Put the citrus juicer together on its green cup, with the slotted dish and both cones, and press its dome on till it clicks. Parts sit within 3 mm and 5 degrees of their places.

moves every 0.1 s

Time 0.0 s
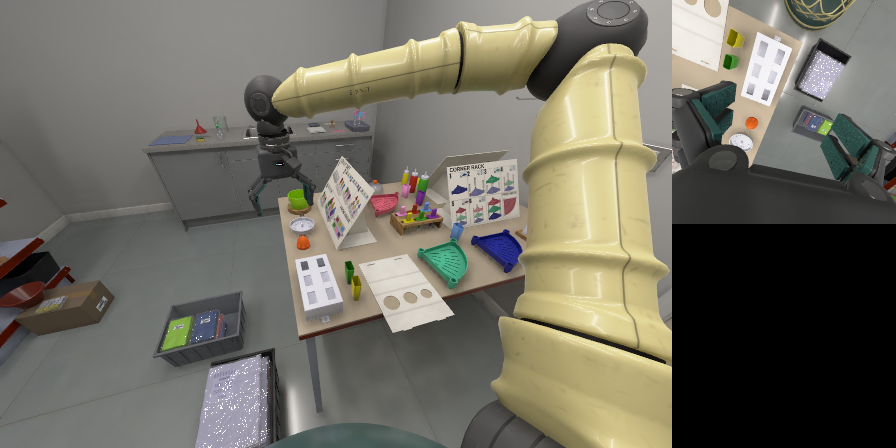C535 R465570370500600500407500462112e582494347

hold
R500500499
R500500498500503500500
R502501497500507500500
R503502495500510500500
R504503493500514500500e502491491
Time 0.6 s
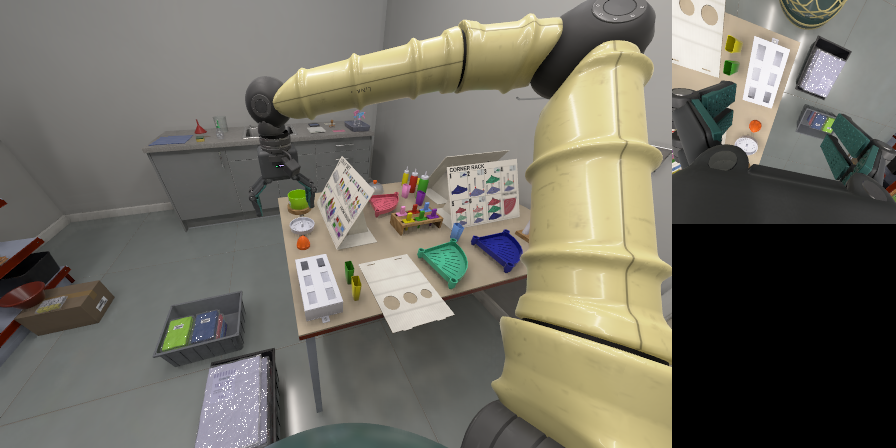C535 R466570368500600499404500471112e583493346

R506505491500518500500e502488488
R507505489501521500500e503487487
R508505489501523500500e503487486
R509506489500525500500e503487485
R509506489500526500500e504487485
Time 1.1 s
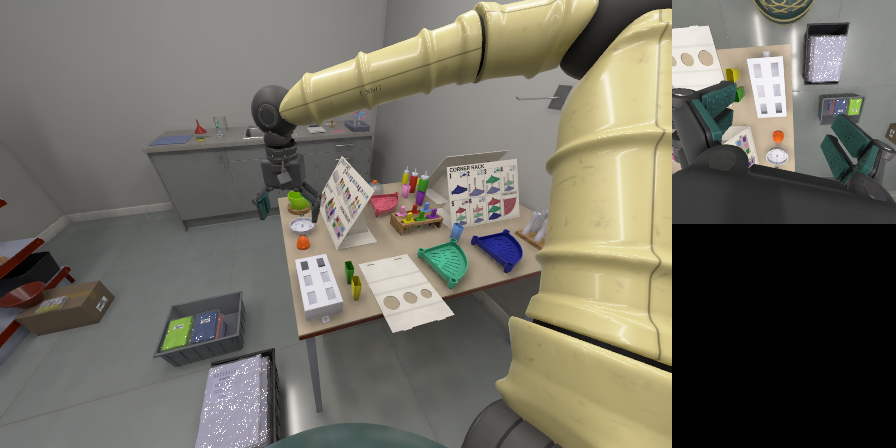C535 R470573363500600500400500508112e584486339

R510506489500525500500e504488485
R510505490500524500500e504489485
R510504491500522500500e504490486
R509504492500519500500e504491488
R507504493499516500500e503493490
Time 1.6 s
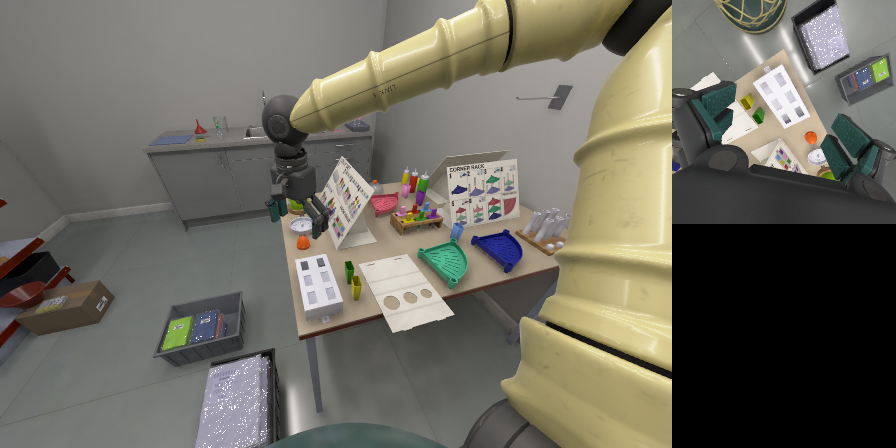C535 R476576358500600501416500555112e587480331

R505503495499512500500
R503501497500508500500
hold
R500500499500501500500
hold
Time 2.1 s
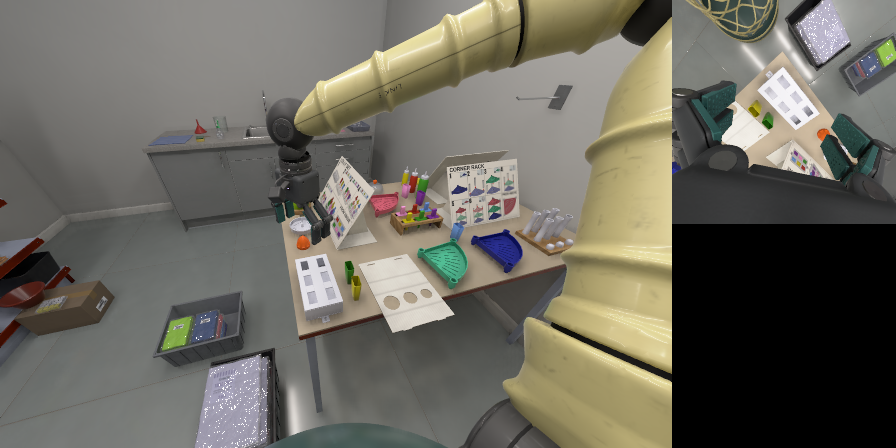C535 R477577356500600500425500566112e587478328

hold
hold
B500500498
B500500494
B500500488
B500500480
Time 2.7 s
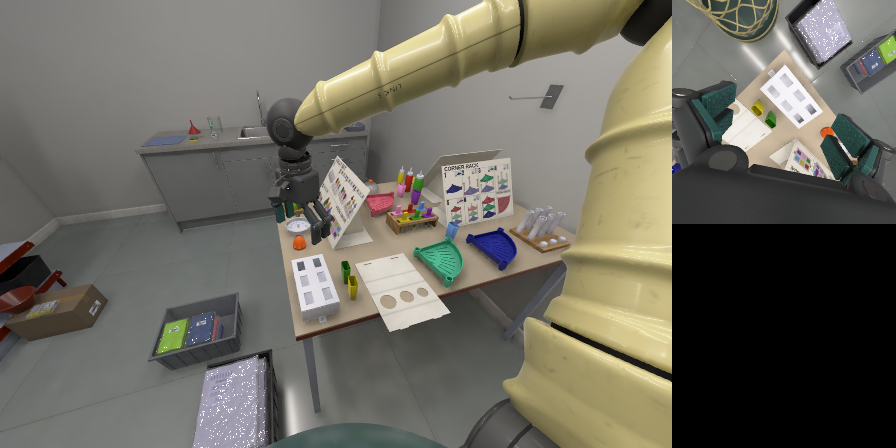C535 R477577356500600500424500565112e586478329

B500500473
R501500500 B500500467
B500500462
B500500456
B500500449
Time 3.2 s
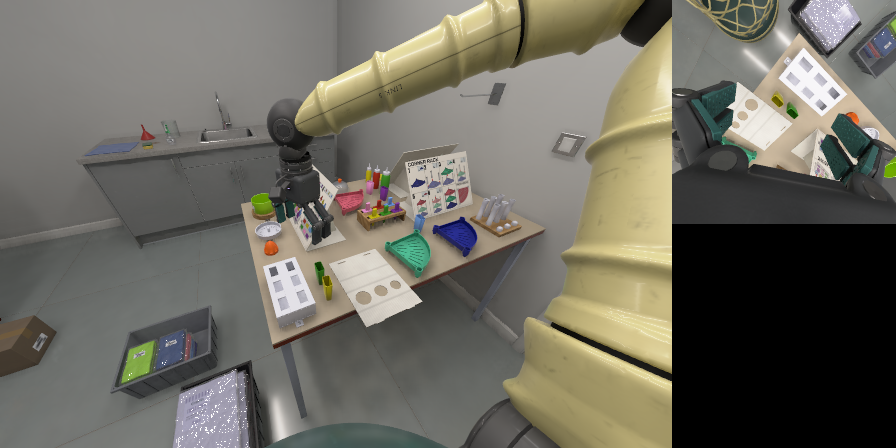C535 R478577356500600500424500565112e585478330

R501499499 B500500444
B500500439
B500500435
R500500500 B500500431
B500500428
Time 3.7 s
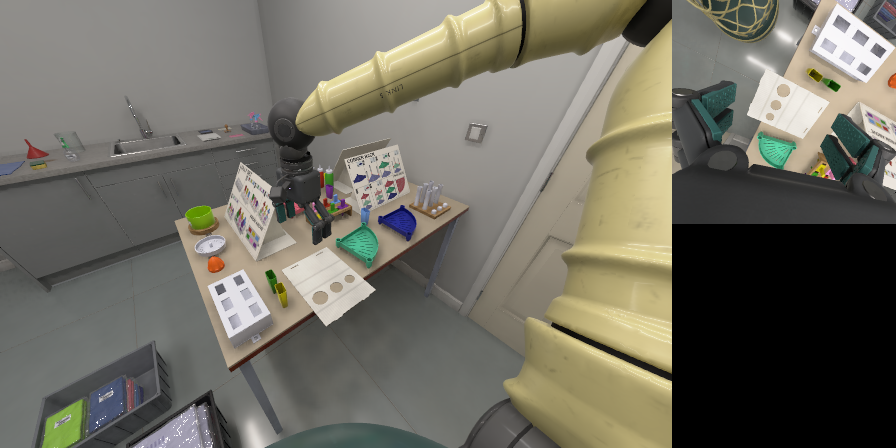C535 R478577356500600500424500565112e585478331

B500500424
B500500421
B500500420
B500500419
B500500417
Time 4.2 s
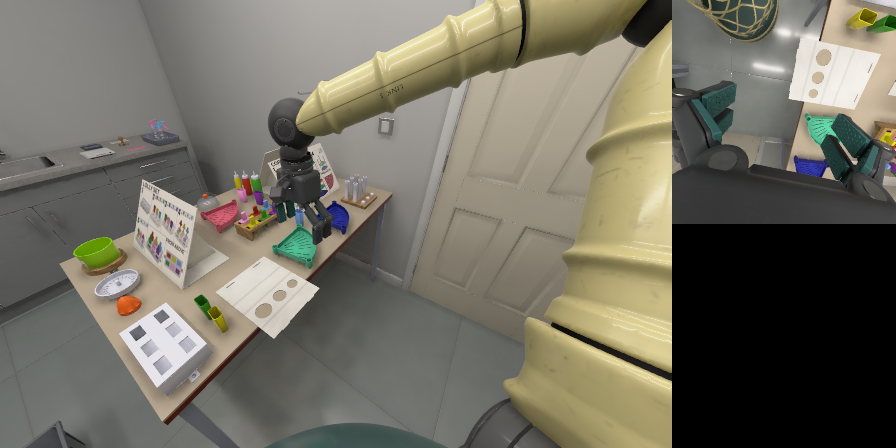C535 R478577356500600500424500565112e588479328

B500500417
B500500417
B500500418
B500500419
B500500421
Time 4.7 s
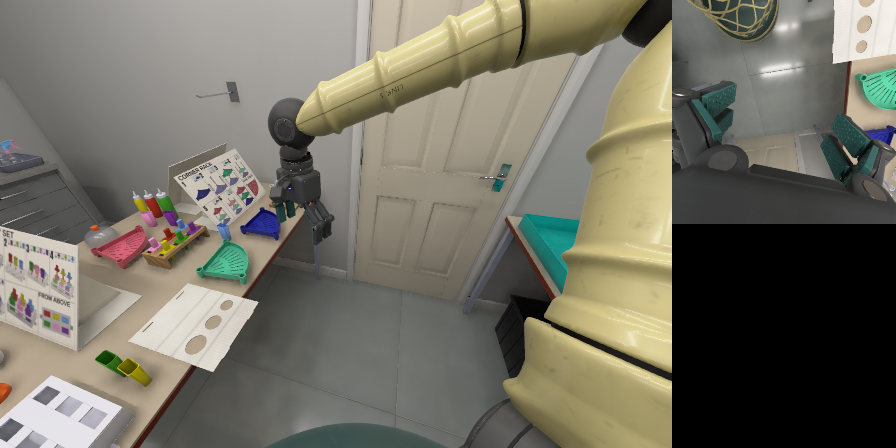C535 R478577356500600500424500565112e584479331

B500500423
B500500426
B500500430
B500500434
B500500437
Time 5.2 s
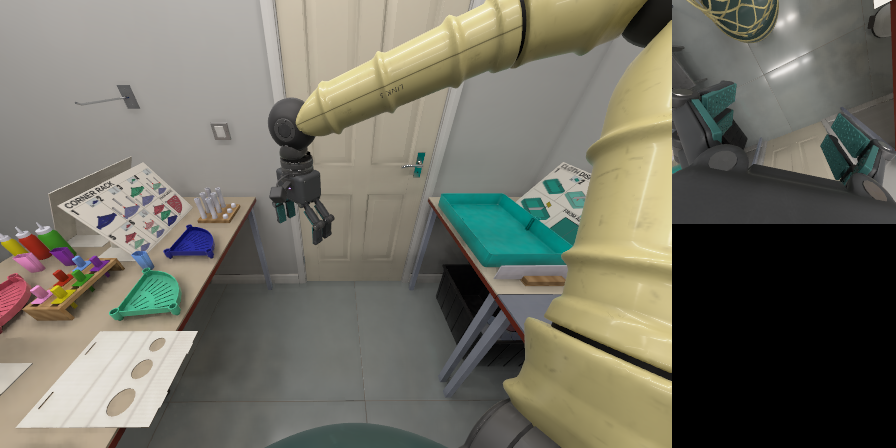C535 R478577356500600500424500565112e588479328

B500500442
B500500448
B500500453
B500500459
B500500465
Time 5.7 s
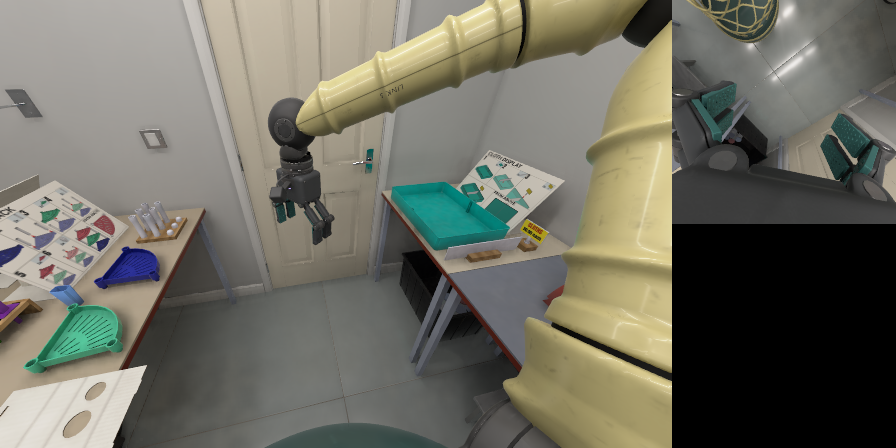C535 R478577356500600500424500565112e586479329

R498500500 B500500472
B500500478
B500500484
R499499499 B500500491
hold
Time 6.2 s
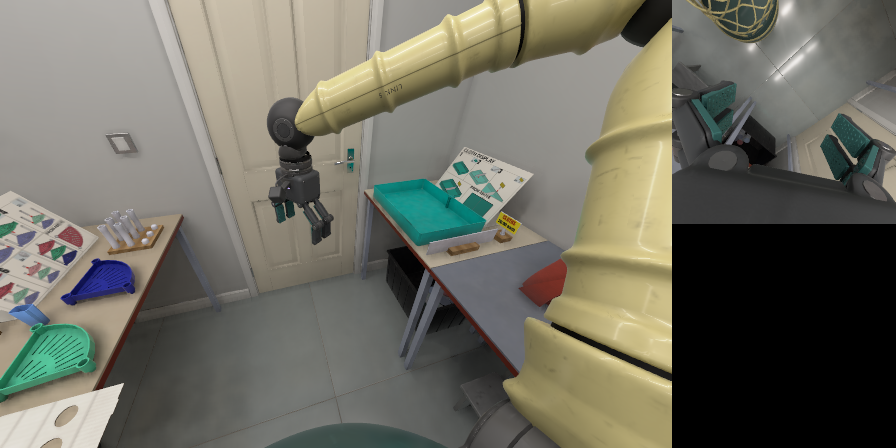C535 R478577356500600500424500565112e587478328

hold
hold
B502500501
B507500503
B514500506
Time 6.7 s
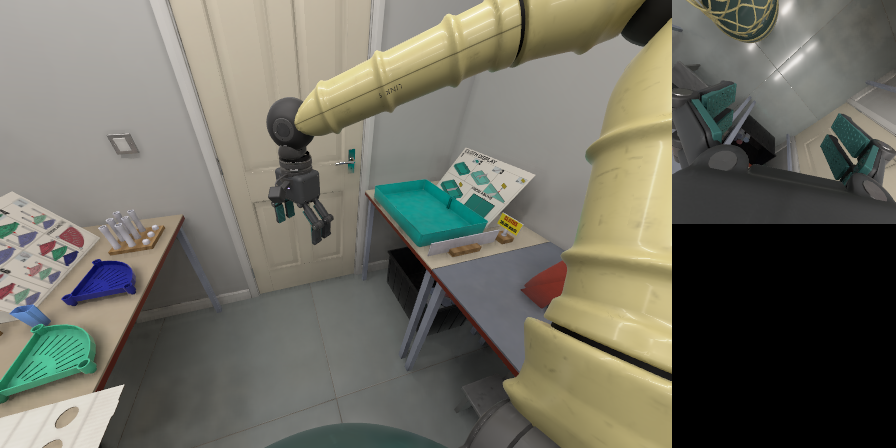C535 R478577356500600500424500565112e588478328

B520500509
B526500512
B532500514
B537501517
B542501520
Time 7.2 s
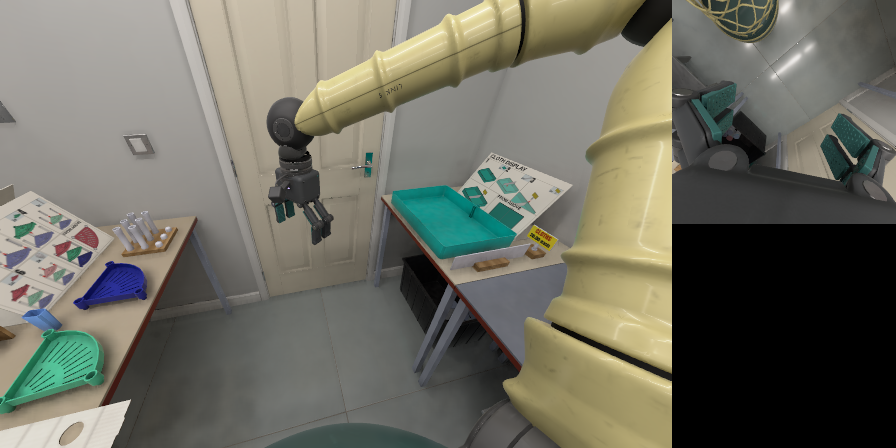C535 R478577356500600500424500565112e589478326

B547501520
R499500500 B552501522
B557501524
B560501526
B563502528
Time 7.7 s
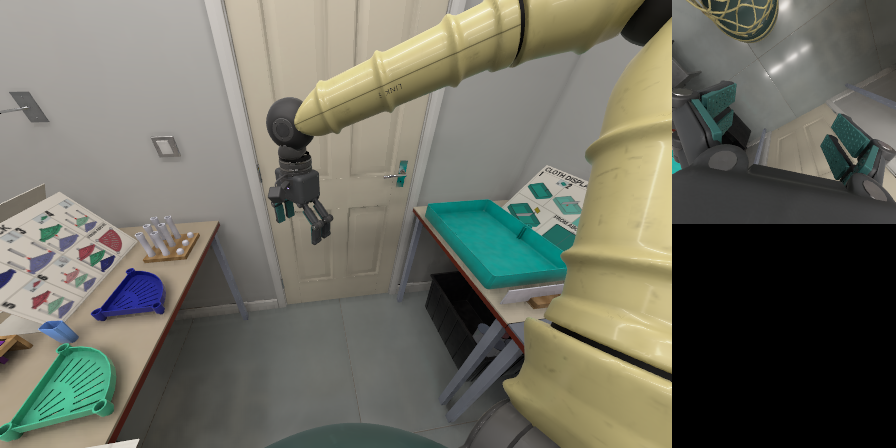C535 R477577356500600500424500565112e590478324

B566502529
B568502528
B570502530
R499500500 B572502531
B572502531
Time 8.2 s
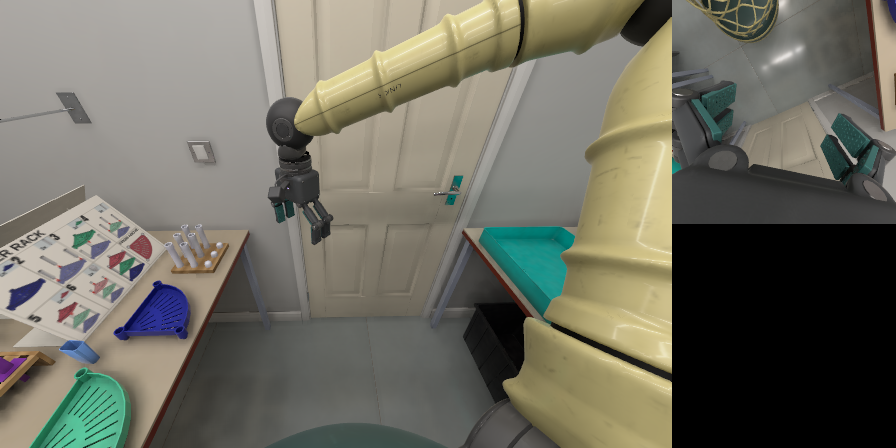C535 R477577356500600500424500565112e590478323

B572502531
B571502531
B570502531
B569502530
B567502529
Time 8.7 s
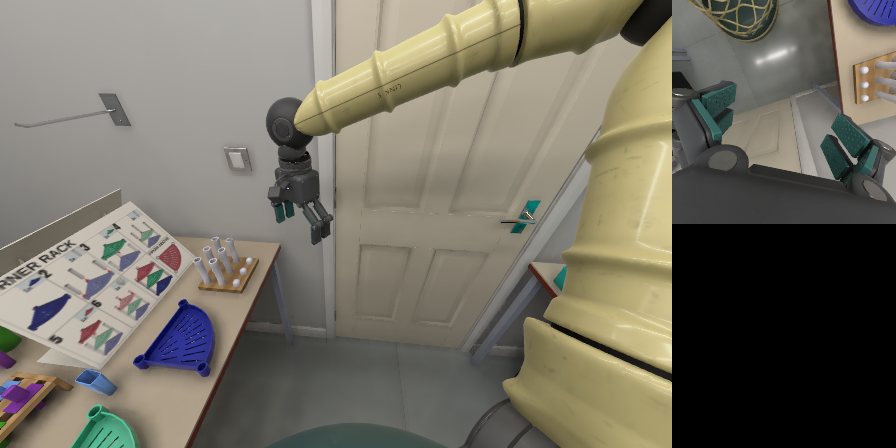C535 R477577356500600500424500565112e587478328

B564502528
B561502526
B558501524
B554501522
B549501522
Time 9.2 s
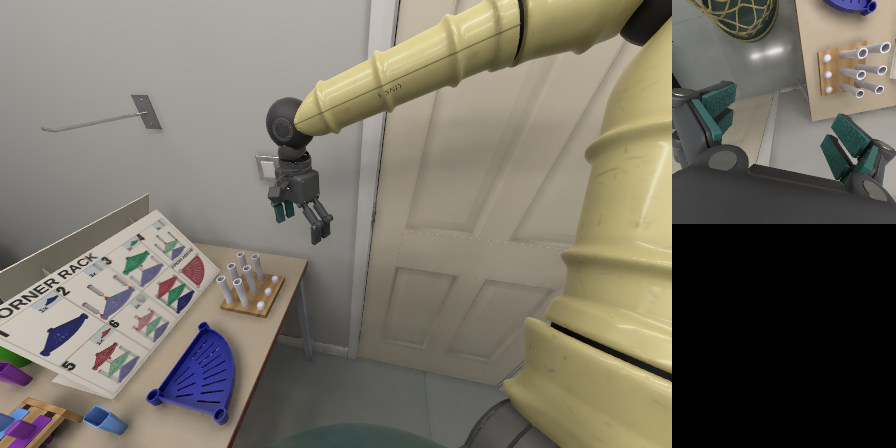C535 R477577356500600500424500565112e589478325

B545501520
B539501517
R501499499 B534501515
B529501512
B522501508
